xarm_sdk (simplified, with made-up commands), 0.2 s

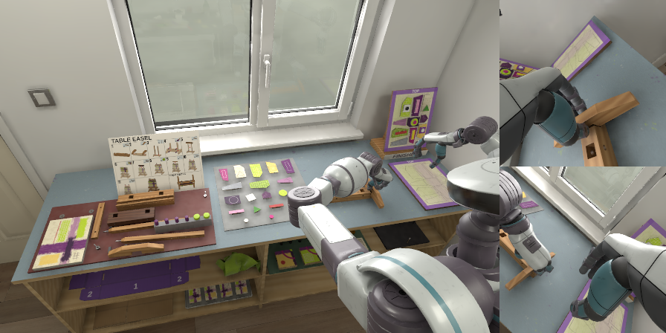R 575 -539 277, 0 0 -100, 100 5 0, 56, tips 21 20 153, 30 96 154, 6 97 154. L 663 -408 65, 25 -5 -97, 11 99 -3, 14, tips 16 -39 153, 29 -72 154, 5 -75 154. Base. Camera -36 579 1112, 68 -31 -67, -39 -92 2
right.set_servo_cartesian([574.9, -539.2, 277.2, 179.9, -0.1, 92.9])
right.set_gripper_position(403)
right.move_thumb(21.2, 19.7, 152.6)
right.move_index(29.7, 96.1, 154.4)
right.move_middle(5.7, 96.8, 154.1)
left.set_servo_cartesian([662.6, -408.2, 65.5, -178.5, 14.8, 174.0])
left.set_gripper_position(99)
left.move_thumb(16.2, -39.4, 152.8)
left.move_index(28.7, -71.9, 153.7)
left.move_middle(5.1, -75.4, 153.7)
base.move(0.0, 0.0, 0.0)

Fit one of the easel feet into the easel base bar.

right.set_servo_cartesian([576.6, -540.0, 276.4, 180.0, -0.2, 92.9])
right.set_gripper_position(405)
right.move_thumb(21.2, 18.7, 152.4)
right.move_index(29.7, 95.9, 154.4)
right.move_middle(5.7, 97.0, 154.1)
left.set_servo_cartesian([663.7, -407.7, 61.5, -179.0, 14.9, 173.8])
left.set_gripper_position(0)
left.move_thumb(25.2, -73.9, 138.8)
left.move_index(28.9, -51.3, 145.0)
left.move_middle(6.0, -65.4, 149.2)
base.move(0.1, 0.2, 0.0)
